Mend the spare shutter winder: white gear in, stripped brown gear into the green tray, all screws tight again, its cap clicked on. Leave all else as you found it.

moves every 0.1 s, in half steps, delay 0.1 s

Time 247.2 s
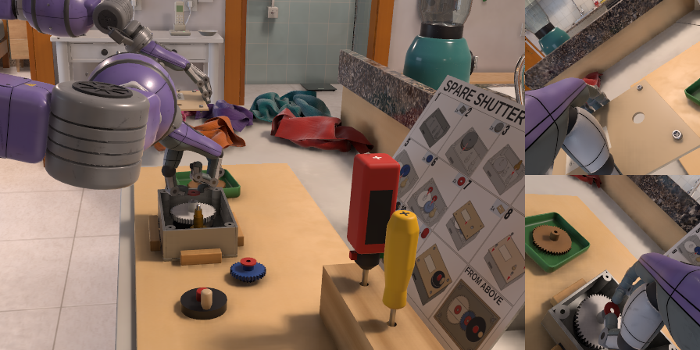C519 R475596489500600500585500552008t518530606i518562608m506544565r490542558e461545400 L456579581511599498403511480096t515516620i522388620m505387621r488388619e352528580

hold
hold
R500506500
R500512500t499502499i501494497
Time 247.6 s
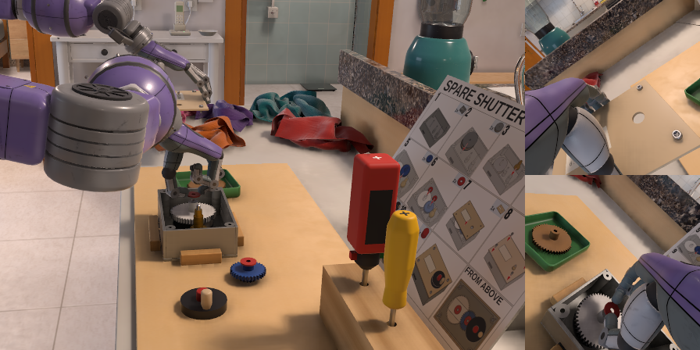C519 R475596489500600500585500552008t518530606i518562608m506544565r490542558e460545400 L456579581511599498403511480096t515516620i522388620m505387621r488388619e352528580

R501514501
R500512500
R500508500
R500504500
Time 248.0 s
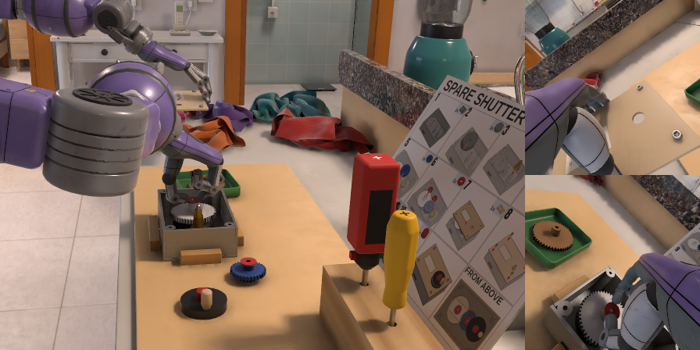C519 R475599489500600500585500552008t517530607i518562608m506544565r490542558e460546400 L456579581511599498403511480096t515516620i522388620m505387621r488388619e352528580

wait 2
Rt500501499i501497499
Rt501500500i500499500
Rt500499500i500501500
Rt500498500i500502500
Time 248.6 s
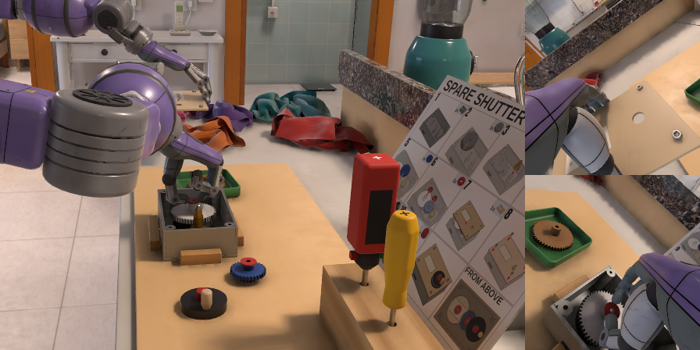C519 R475599489500600500585500552008t517530607i518562608m506544565r490542558e460547400 L456579581511599498403511480096t515516620i522388620m505387621r488388619e352528580

Rt499497501i499503500 Lt499492502r499507502
Rt499496500i499505500m500500501r500500501
Rt499495500i499506500m500499505r500499504
Rm500500506r500498506
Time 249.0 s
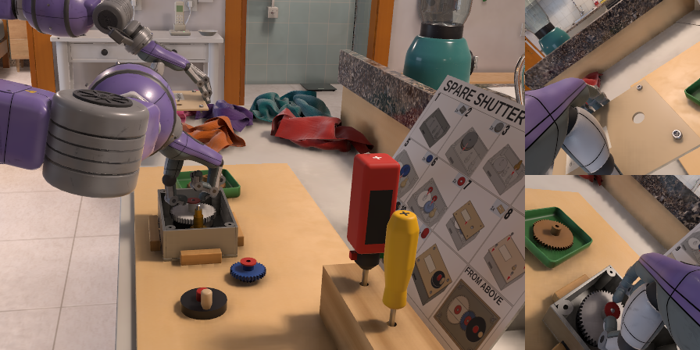C519 R475599489500600500585500552013t517527607i517565608m506544565r490542558e460547400 L456579581511599498403511480096t515516620i521388620m505388621r487389619e352528580

Rm500500506r500498506
Rm500500505r500499504
Rr500500503
Lt498491502r501506502
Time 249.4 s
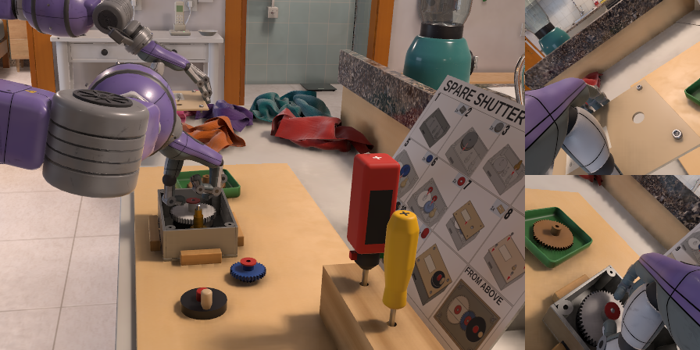C519 R475599489500600500585500552019t516523607i517569608m506544572r490540564e460547400 L456579581511599498403511480096t516516620i521388620m505388621r487389619e352528580

Rm500500501
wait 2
R500488500
R500474500
R500456500
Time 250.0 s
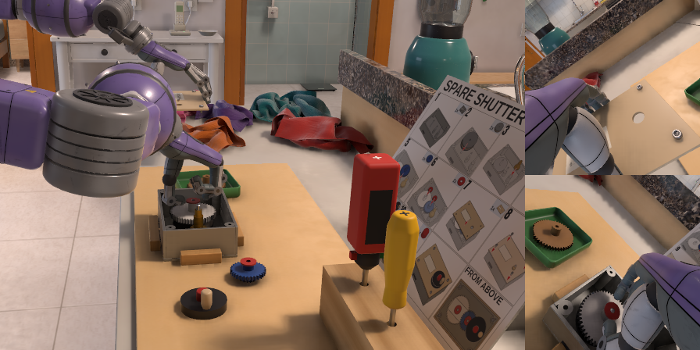C519 R475598489500600500585500552019t516523607i517570608m506544574r490540566e460545400 L456579581511599498403511480096t516516620i521388620m505388621r488388619e352528580

R500448500
R500462500
hold
Lt497491502
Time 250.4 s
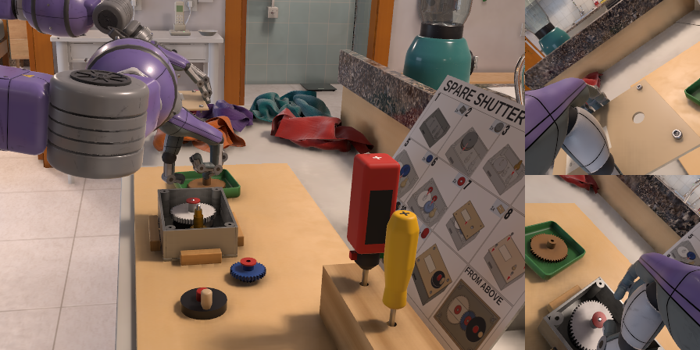C519 R475589489500600500585500552019t516523607i517570608m506544574r490540566e461541400 L456579581511599498403511480096t516516620i521388620m505388621r488388619e352528580

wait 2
Rt501498503i499504505
Rt501490512i498515514
Rt501476517i498528516
Rt499469512i499530509
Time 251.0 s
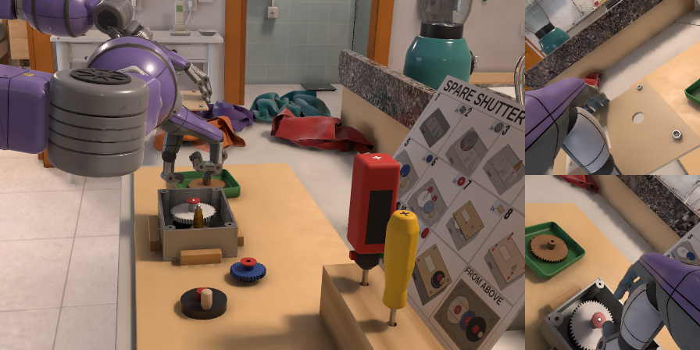C519 R475589489500600500585500552024t517520611i516575614m506544574r490540566e461541400 L456579581511599498403511480096t515516620i521388620m505388621r488388619e352528580

Rt500474504
Rt498487499i501508499
Rt498495499
hold
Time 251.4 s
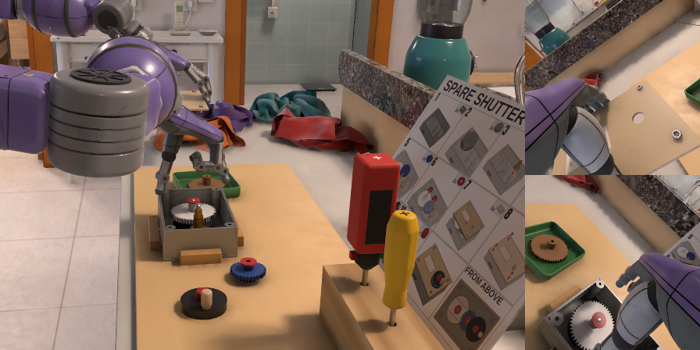C519 R475589490500600500585500552071t516489623i515605624m506544574r490540566e461541400 L456579581511599498403511480096t515516620i521388620m505388621r488388619e352528580

hold
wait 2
R512480478500502500500t500507502i499494502
R525464453500504500500t500512502i499487502
R540470426500504500500t500516501i500483501
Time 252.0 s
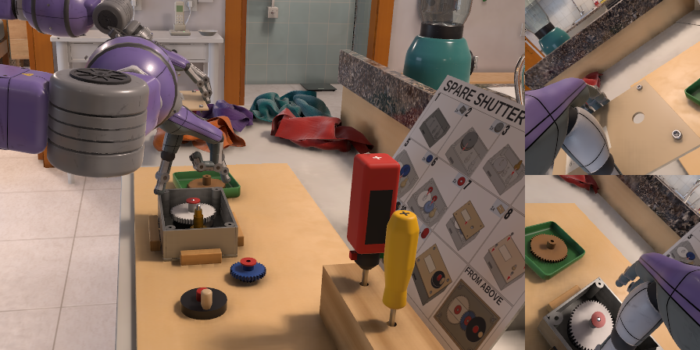C519 R476588488500600500586500552071t515489623i515604624m506544574r490540566e461541399 L456579581511599498403511480096t515516620i521388620m505388621r488388619e352528580

R548488410500506500500t500512500
R553498403500506500500t500509499i500491499
R553500403499506501500t500505500i500495500
R553500403497506500500i500498500
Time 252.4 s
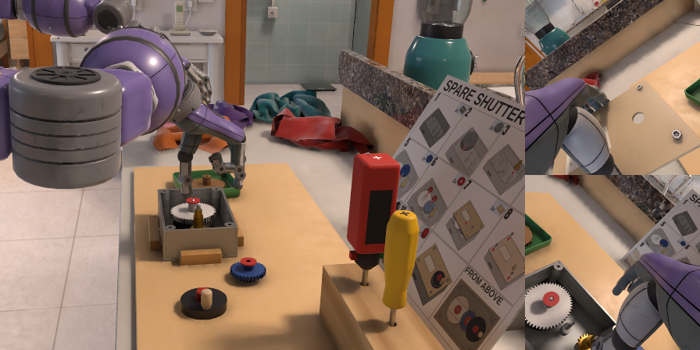C519 R486584471500600500588500548045t515505624i515587625m506544574r490540566e457538382 L456579581511599498403511480096t515516620i521388620m505388621r488388619e352528580

R551502405500506500500t501511500i501490500m500500499r500500499
R542514424500504500500t500502500i500498500m500500501r500500501e471498448
R530524443500504500500t500504500i500494500m500499500r500500499
R517520468t500498500i500504500m500500501r500500501
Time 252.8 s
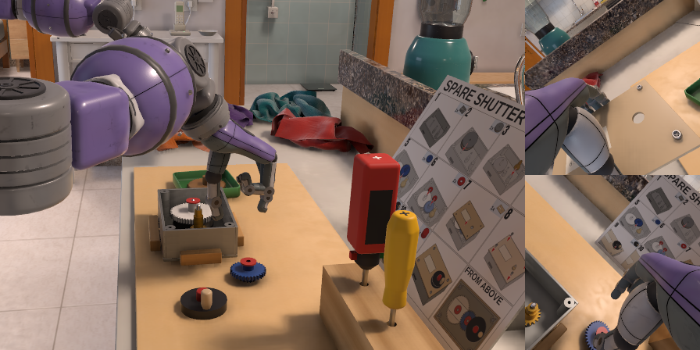C519 R496585452500600500589500545033t515513624i515579625m506544574r490540566e451538368 L456579581512599498403511480096t515516620i521388620m505388621r488388619e352528580

Rt500499500i500503500
hold
hold
R501528501
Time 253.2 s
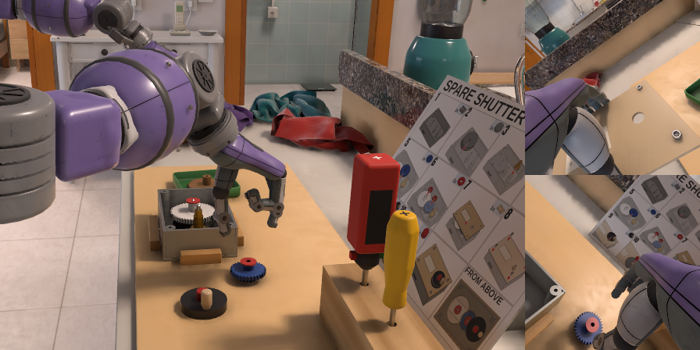C519 R499588448500600500590500544037t515511624i515582625m506544575r490540566e449539366 L456579581511599498403511480096t515516620i521388620m505388621r488388619e352528580

R503558503
R501568501
R500560500
R500546500
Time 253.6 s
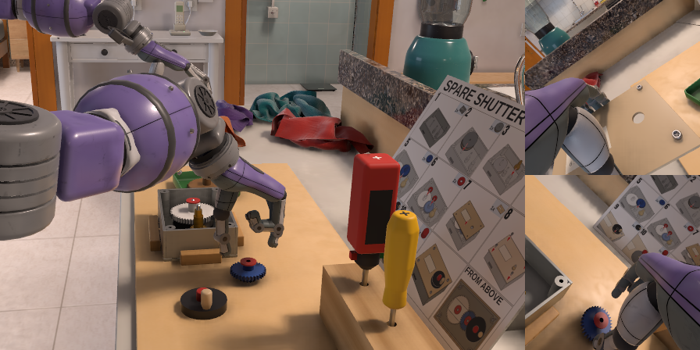C519 R499597448500600500590500544037t515511624i515582625m506544575r490540567e449543367 L456579581511599498403511480096t515516620i521388620m505388621r488388619e352528580

R500528500
R500514500
hold
hold
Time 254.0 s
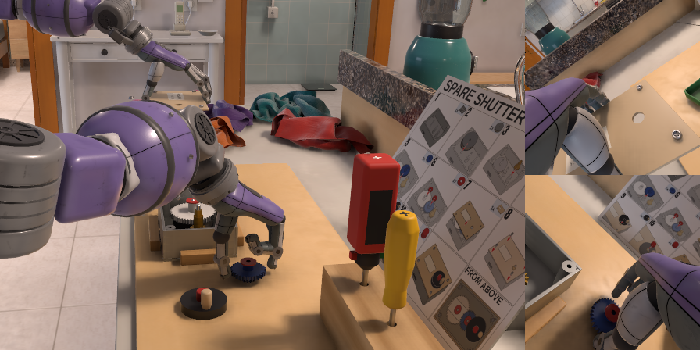C519 R499604448500600500590500544037t515511624i515582625m506544575r490540567e449546367 L456579581511599498403511480096t515516620i521388620m505388621r488388619e352528580

hold
Rt500505500i500495500
hold
Rt500505500i500495500
Rt500504500i500495500
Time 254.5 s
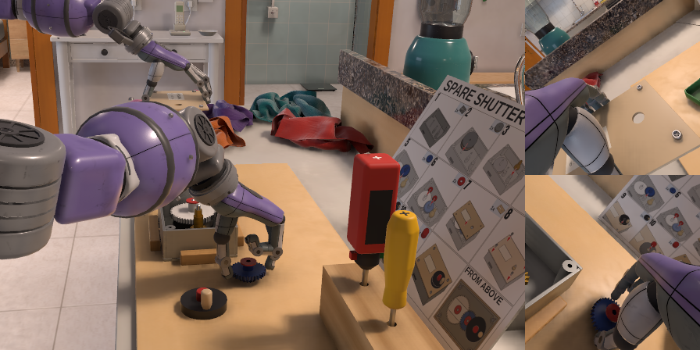C519 R499604448500600500590500544031t515515624i515578625m506544575r490540567e449546367 L456579581511599498403511480096t515516620i521388620m505388621r488388619e352528580

Rt500504500i500495500
hold
Rt500501500i500499500m500500499r500500499
Rt500506499i500495499m500500498r500500498
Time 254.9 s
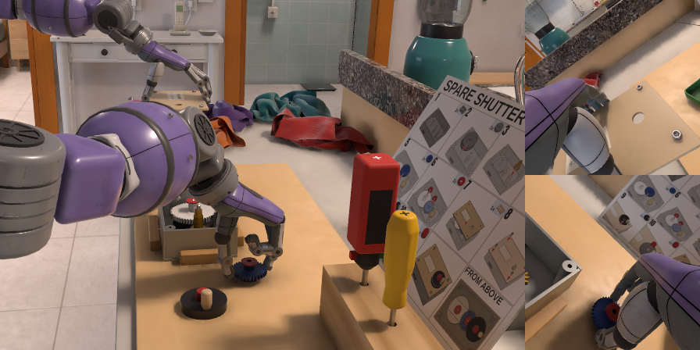C519 R499604448500600500590500544028t515517625i515575625m506544575r490540566e449546367 L456579581511599498403511480096t515516620i521388620m505388621r488388619e352528580

Rt501508499i501492499m500500497r500500497
Rm500500497r500500497
Rt500509499i501491499m500500497r500500497
Rm500500497r500500497
Rm500500497r500500497
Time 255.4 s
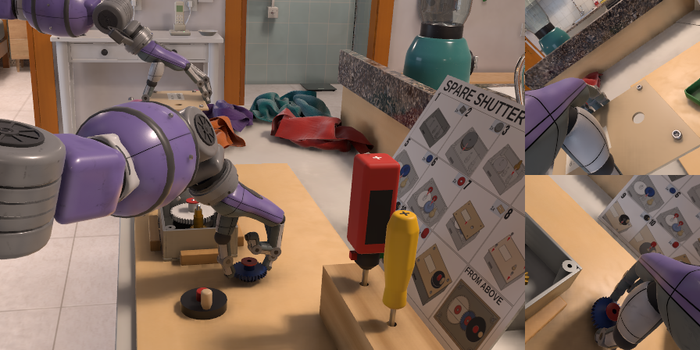C519 R499604448500600500590500544026t515518624i516574625m506544571r490540563e449546367 L456579581511599498403511480096t515516620i521388620m505388621r488388619e352528580

Rm500500497r500500497
hold
R500494500m500500497r500501497
R500482500
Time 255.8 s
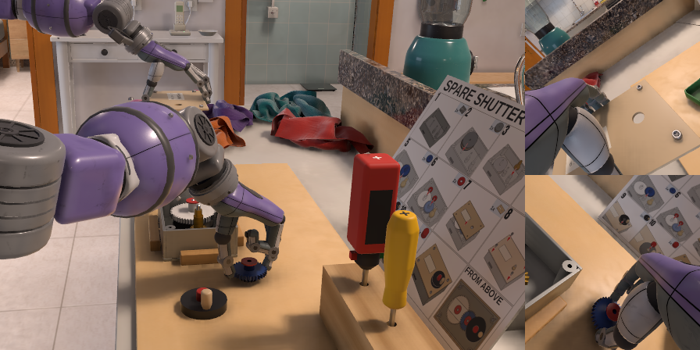C519 R499604448500600500590500544026t515518625i515574625m506544568r490540559e449546367 L456579581511599498403511480096t515516620i521388620m505388621r488388619e352528580

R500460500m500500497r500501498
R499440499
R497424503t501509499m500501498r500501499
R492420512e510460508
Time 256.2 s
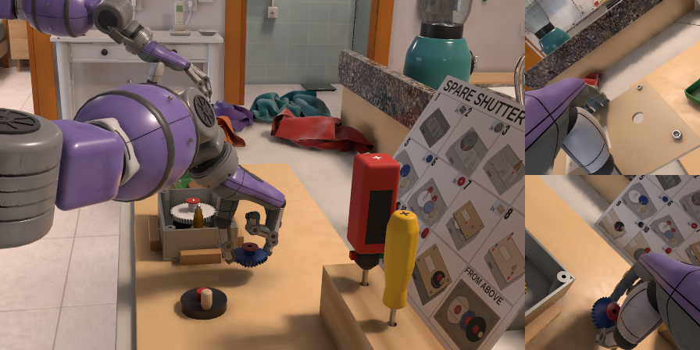C519 R499597448500600500590500544026t515518625i515574625m506544564r490542557e449543366 L456579581511599498403511480096t515516620i521388620m505388621r488388619e352528580

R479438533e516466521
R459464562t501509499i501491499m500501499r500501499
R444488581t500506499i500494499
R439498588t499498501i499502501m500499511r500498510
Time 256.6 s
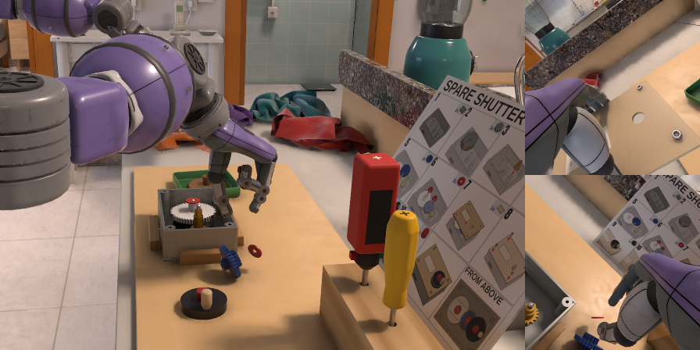C519 R494584455500600500590500544014t516526624i516566624m506545563r490543556e452537370 L456579581511599498403511480096t515516620i521388620m505388621r488388619e352528580

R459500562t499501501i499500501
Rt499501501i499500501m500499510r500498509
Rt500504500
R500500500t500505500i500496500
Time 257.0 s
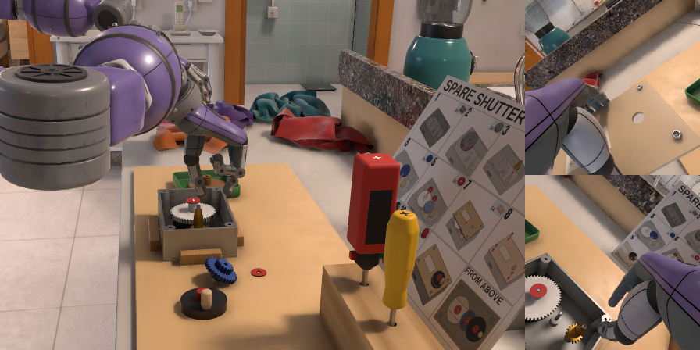C519 R485583467500600500590500544012t515528624i515565625m506543573r490540565e457537380 L456579581511599498403511480096t515516620i521388620m505388621r488388619e352528580

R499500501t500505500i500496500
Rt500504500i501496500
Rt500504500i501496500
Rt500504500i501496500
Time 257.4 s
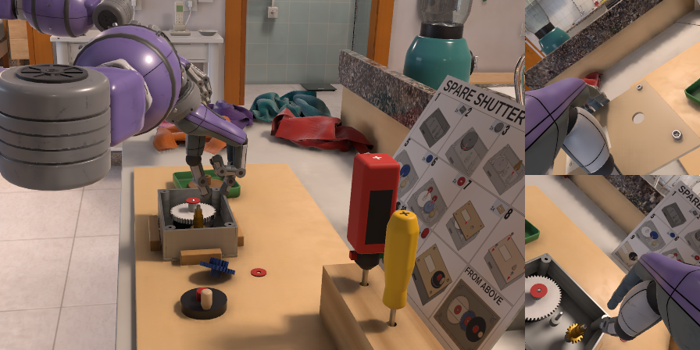C519 R485583467500600500590500544004t515533624i516561625m506544574r490540566e457537381 L456579581511599498403511480096t515516620i521388620m505388621r488388619e352528580

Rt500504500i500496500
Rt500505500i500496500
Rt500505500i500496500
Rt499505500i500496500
